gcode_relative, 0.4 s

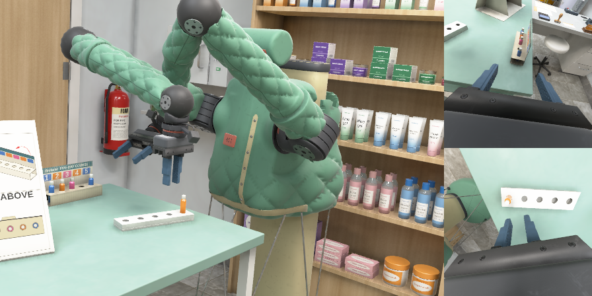R 560 140 105, 0 -1 -100, 99 14 0, 26. L 500 -156 100, 88 12 -46, 14 -99 -1, 80. Camera 1449 1197 467, -70 -69 -19, -71 70 8

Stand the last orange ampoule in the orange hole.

T1 G91 G1 X-14.5 Y22.6 Z-15.6 A0.0 B0.0 C0.0 S27.8
T2 G91 G1 X-0.1 Y0.3 Z0.1
